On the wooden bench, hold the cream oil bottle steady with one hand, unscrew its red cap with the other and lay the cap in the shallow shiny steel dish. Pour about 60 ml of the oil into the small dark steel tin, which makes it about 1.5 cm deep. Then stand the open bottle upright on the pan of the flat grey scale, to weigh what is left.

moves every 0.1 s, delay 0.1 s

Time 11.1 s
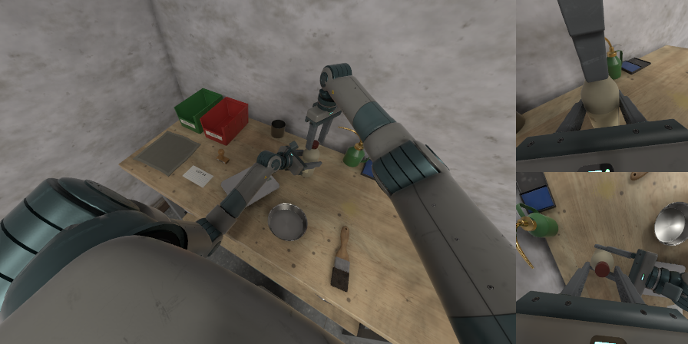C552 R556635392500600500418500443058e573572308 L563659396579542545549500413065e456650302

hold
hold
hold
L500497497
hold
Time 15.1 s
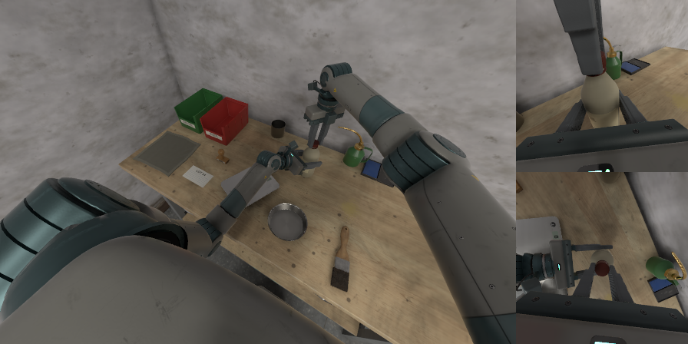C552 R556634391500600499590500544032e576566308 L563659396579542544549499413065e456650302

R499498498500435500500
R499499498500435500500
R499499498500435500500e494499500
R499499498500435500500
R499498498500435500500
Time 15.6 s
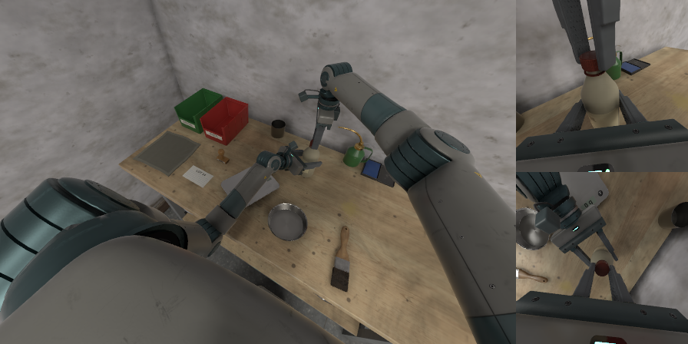C552 R556634392500600499502501600032e576565309 L563658396579542544549499413065e456650301

R499499498500435500500
R499498498500435500500
R499499497501435500500
R499498497501435500500
R499499497500440500500
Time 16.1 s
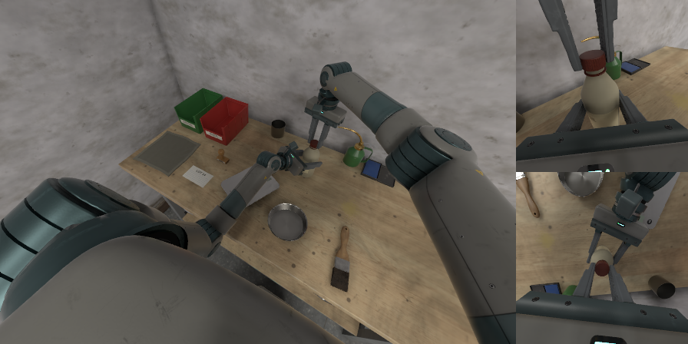C552 R556634392501600500417501556032e578563309 L563658395579542545549500413065e456650301

R500499497499446501500
R500499497499458501500
R500499497500468500500
R500499497501481500500
hold
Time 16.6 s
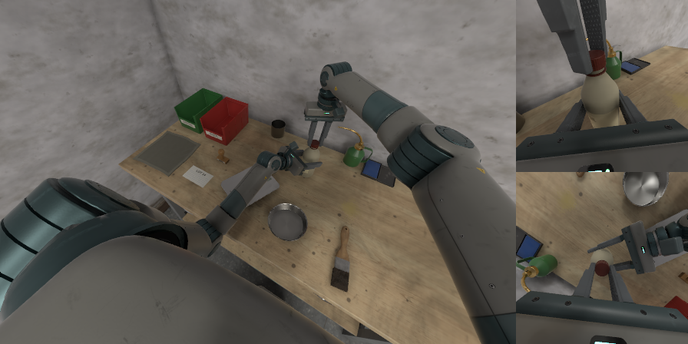C552 R556634392500600500400500500032e577563309 L563658395579542545549500413065e456650301

hold
hold
hold
R500497498
R500495498
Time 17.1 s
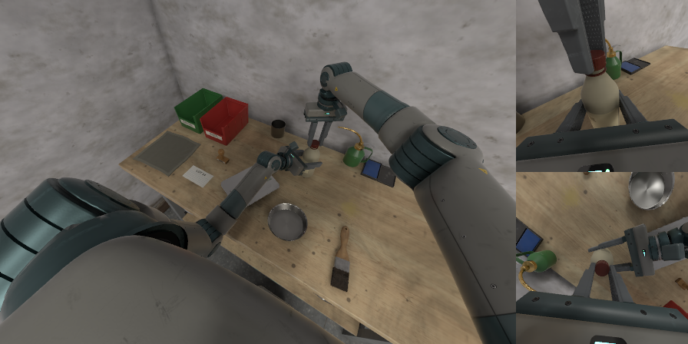C552 R556634392500600500400500496032e578563309 L563658395579542545549500413065e456650301

R500493497
R500492497
R501493497
hold
hold
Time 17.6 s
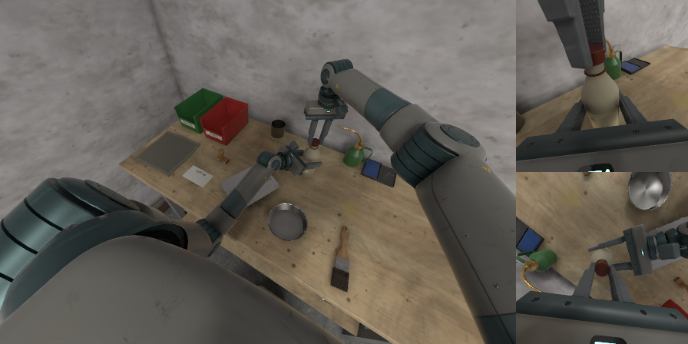C552 R556632392500600500400500496032e578562309 L563658395579542545549500413065e456650301

hold
R500489493
R500480488e513498497
R501476477
R501479466501499500500
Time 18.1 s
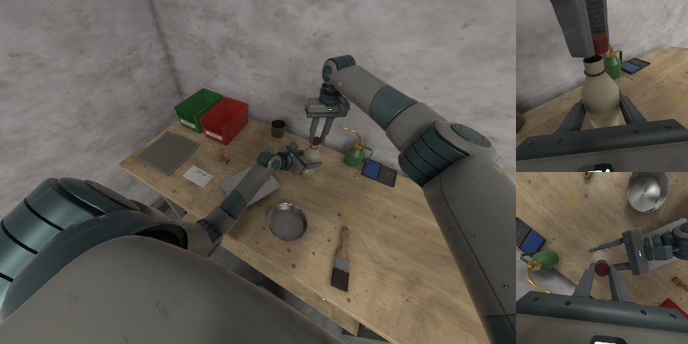C552 R556627390500600500400500496032e581561308 L563658395579542545549500413065e456650301

R502486456503498501500
R502492447504497501500
R501499441504497501500 L500496499
R498504438504497501500 L499491500
R494508438504497502500 L498484503
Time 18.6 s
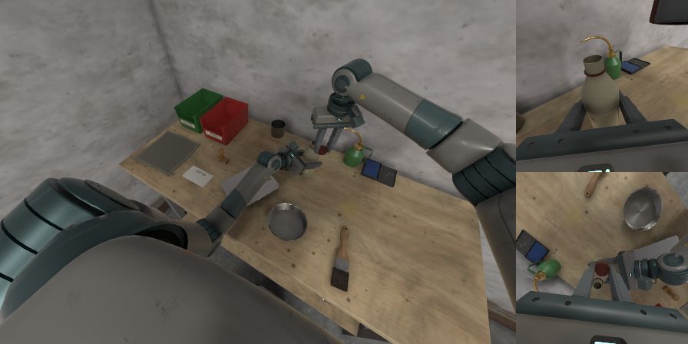C552 R556624367500600508400501492032e609566296 L563658396579542544549500413065e456650302

R489511439505496502500 L497479509
R484515441505496501500e526526474 L495479519500501500500
R478519444506496501500e518527478 L492483529500503500500
R472522447506496501500 L490489536500504500500
R468524451506496501500 L488494539501505500500
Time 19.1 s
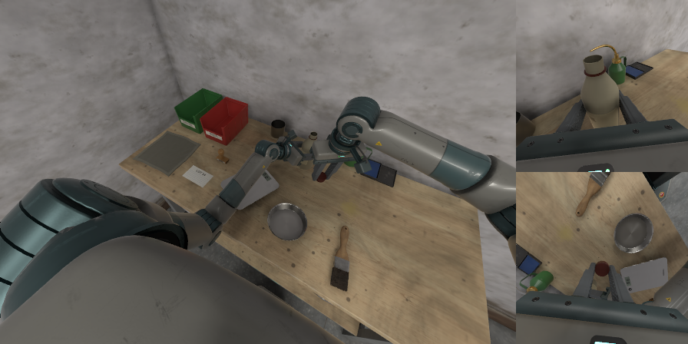C552 R550629345498599516401500487032e619574287 L561651403580543543547500412065e455647309

R464526455506496501500 L488497540501505500500
R464530459505496501500 L488497540501505500500
R464536465505496501500 L488497539500505500500
R468543472505497501500e485540492 L489497538500505500500
R473547481505497502500 L490498536500504500500
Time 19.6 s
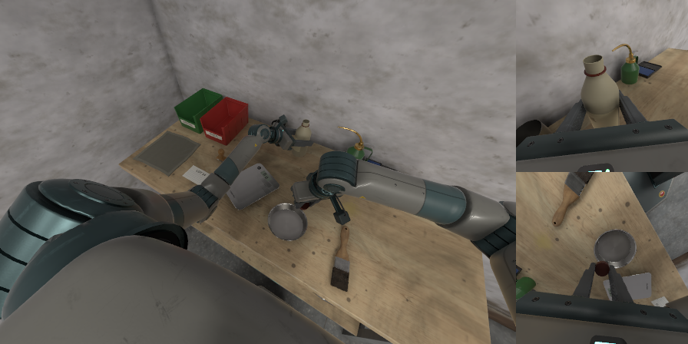C552 R536643327496597525402501481032e619586283 L556650421583542536540500408065e452638326

R480546490 L491498532500503500500
R487540497503498501500 L493499526500502501500
R493533502 L494499519
R497523503 L496499512501501501500
R499512501
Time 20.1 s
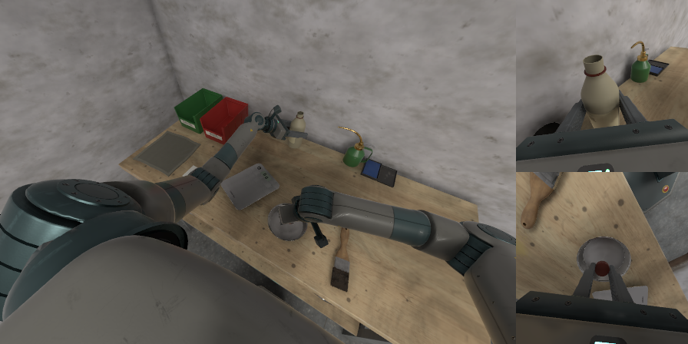C552 R528662324494596529402500479032e613601278 L552651435584543532536500407065e453629338

L499498501
L500498499500500500500
hold
R500499499
R500502499 L500497499499499499500
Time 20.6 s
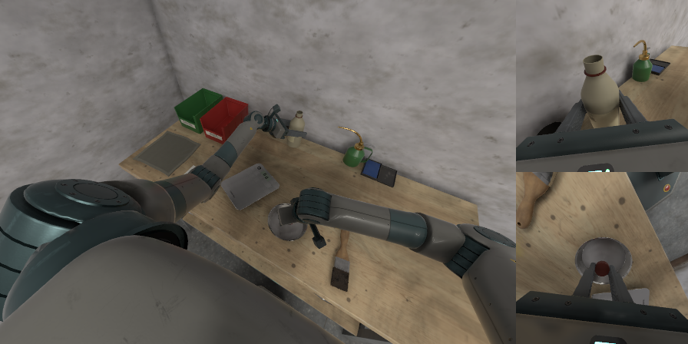C552 R528664325494595529402500479032e613601278 L552651435585542532535500407065e453628339

R500507500 L500498500496497498500
R499513499 L499498502492494497500
R499517499 L499500504489492496500
R499517499 L498500505486490495500e511500500
R499515499 L498501505485489494500
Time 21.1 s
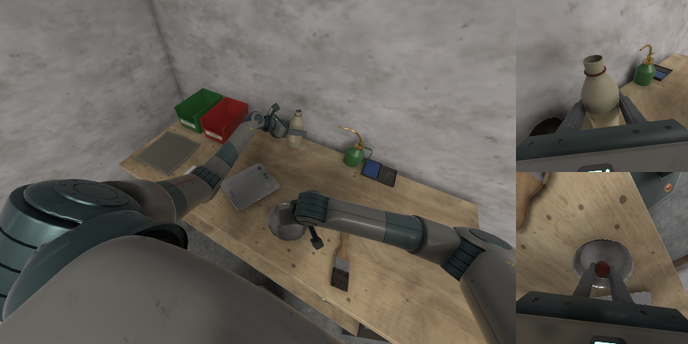C552 R528669325494596529402500479032e612603277 L552652437584542534542490410065e454628338

R499512499 L499501505484488494500
R500509499 L499502504483488494500
R500505499501500500500 L500502504483488494500
L499502503483488494500
R500500498500501500520 L500503503483487494500
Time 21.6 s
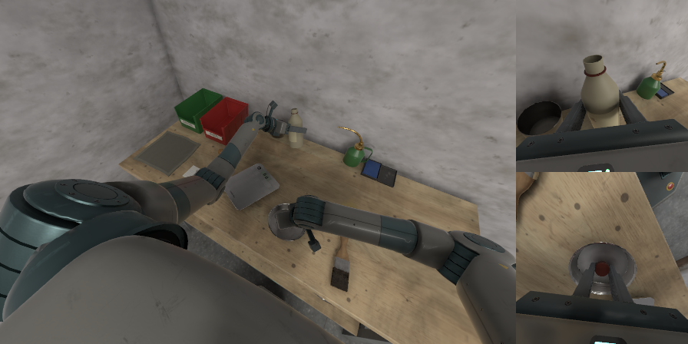C552 R528673325494595529402500479032e611606276 L551653440582544538554463425065e458629337

L500502502483487494500
R500499498500500500500 L501503502483488494500
L500502502484488494500
R501495498 L500502502483488494500
R502487495 L500503502483488494500
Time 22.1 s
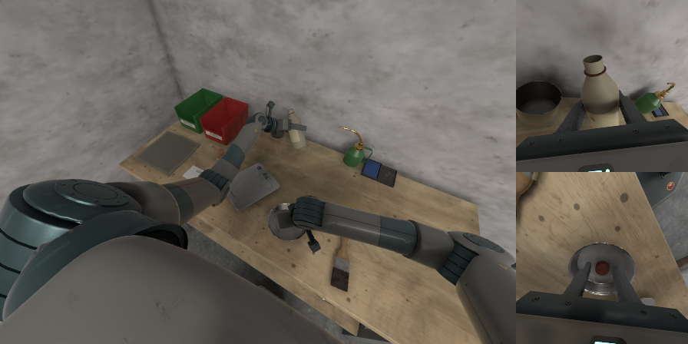C552 R528673325494595529402500479052e611606276 L551655442578546541562441448065e462630336

R504475493e508492501 L500503502483488494500
R509463490 L500503502483488494500
R515454490 L500503501483488494500e516498499
R524448491 L501503501483488493500
R531446493 L501504501483488494500
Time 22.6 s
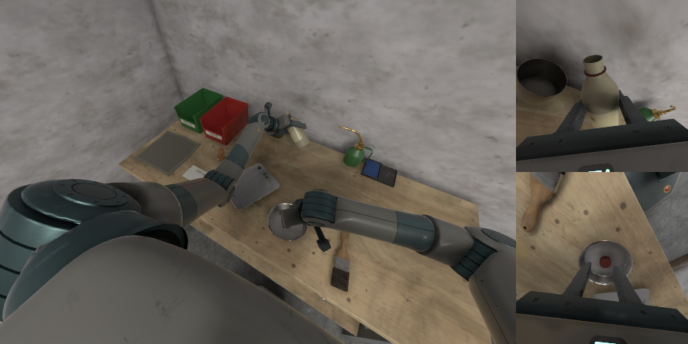C552 R531660322494595530402500479052e615601276 L551657443575550543562425478065e466630335

R538447496 L501504502484488494500
R542450499 L501504501485489494500
R546453502 L500504501487490495500
R547458504 L500503501489492496500
R546463506 L500501500491493497500
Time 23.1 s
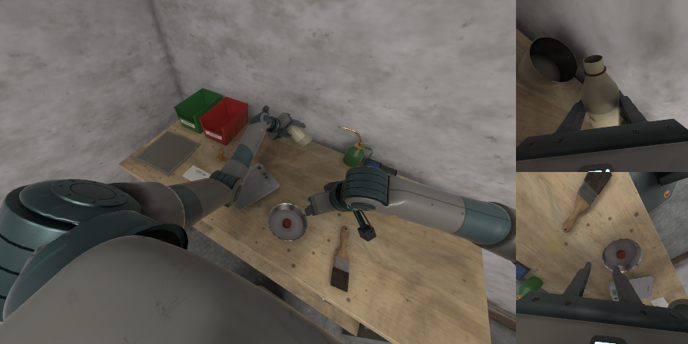C552 R551636323494595530402500479052e633581270 L551661445573553543556417508065e472629335

R542469506 L500500500493495498500
R536475506
R526482504
R514490502 L499498499500500499500
hold
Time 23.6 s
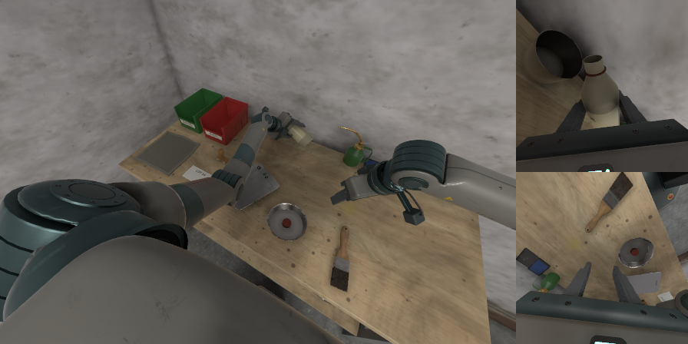C552 R565626325493595529402500479052e641572263 L551661445572555543554417516065e473628336

hold
hold
hold
hold
L500497498
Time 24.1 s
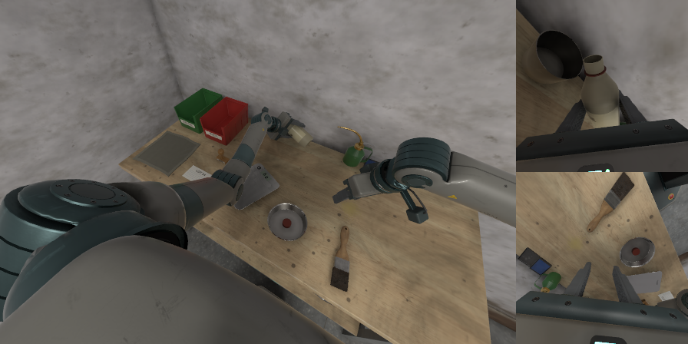C552 R565626326494595529402500479052e642571262 L551661445572554543554417515065e473628335

R500500499 L499497498
hold
R499500499
hold
hold
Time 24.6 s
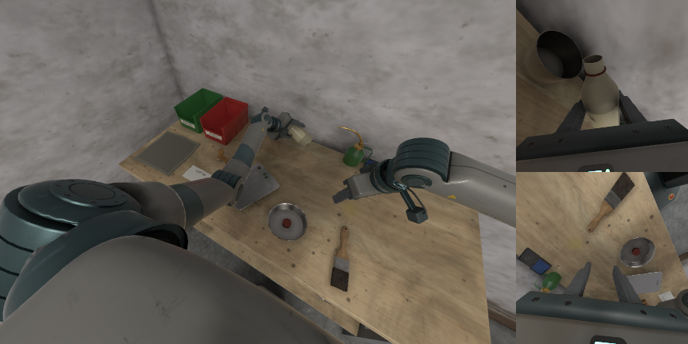C552 R565626326494595529402500479052e641572263 L551661445572554543554417515065e473628335

hold
R500499499 L501497501497500497500
L503497502495500495500
L503496502494500493500
L502495499493500492500
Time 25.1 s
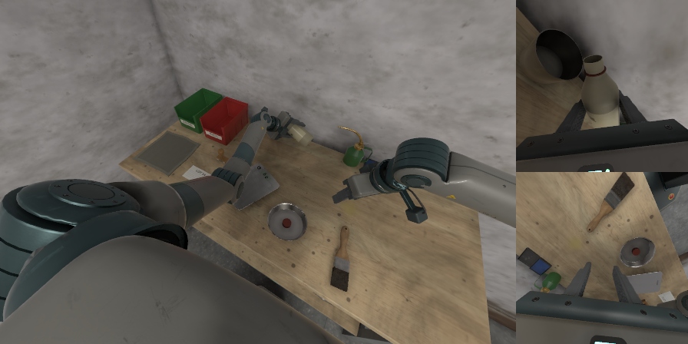C552 R565626326494595529402500479052e641572263 L552661446574553541550415519065e473626337

L501494497493500492500
L501493497493500493500
L501493497495500494500
L500493498496500495500
L500494498497500496500
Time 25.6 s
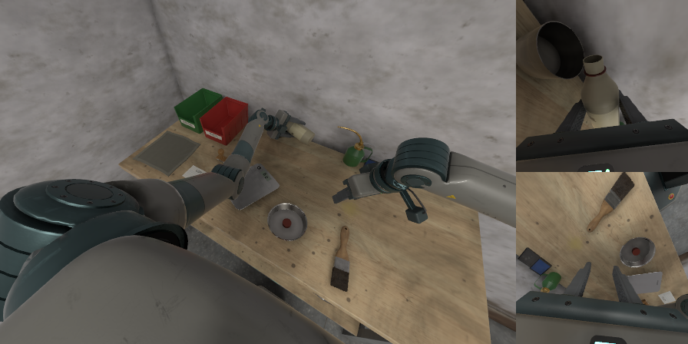C552 R565626326494595529402500479052e642572262 L553659445580548536541413527065e473625339

L500494498496500496500
L500495497496500496500
L500495498497500496500
hold
L499496499499500499500
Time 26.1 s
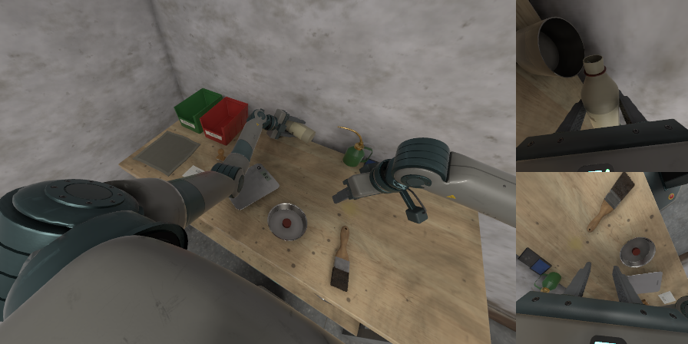C552 R565626326494595529402500479052e642572262 L553658445582546534536412531065e473624340

hold
hold
hold
hold
hold
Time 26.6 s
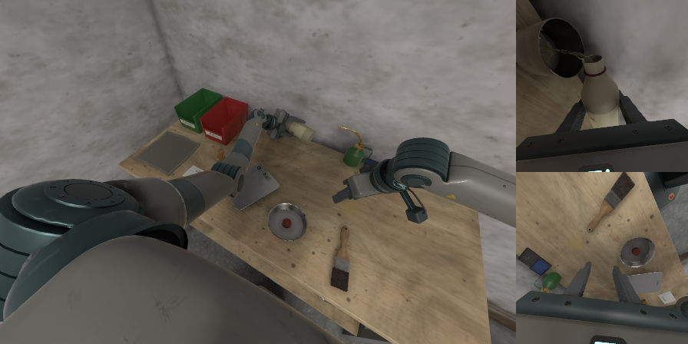C552 R565626326494595529402500479052e642572262 L553658445582546534536412531065e473624340

hold
L500497497500500498500
L500496497499500497500
L500496497498500497500
L500495498498500497500
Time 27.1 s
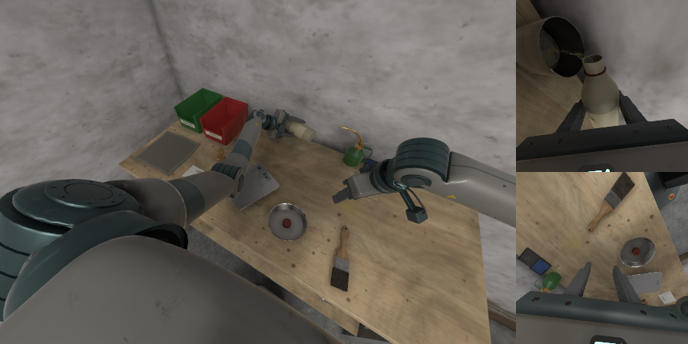C552 R565626326494595529402500479052e642572262 L553657445583544533534412532065e473624340

L500496498
L500497498499500499500
hold
hold
hold
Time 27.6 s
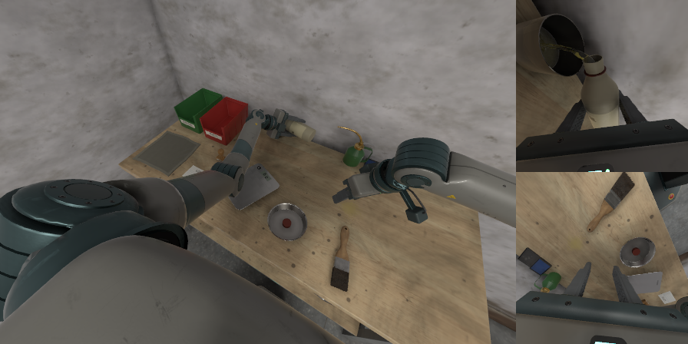C552 R565626326494595529402500479052e642572262 L553657445584543533532412534065e473623340

hold
hold
hold
hold
hold
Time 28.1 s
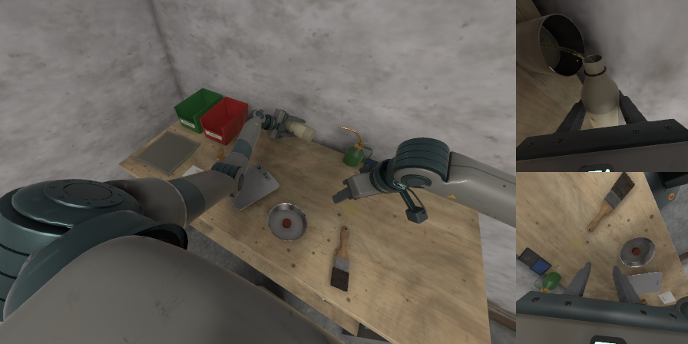C552 R565626326494595529402500479052e642572262 L553657445584543533532412534065e473623340

hold
hold
hold
hold
hold
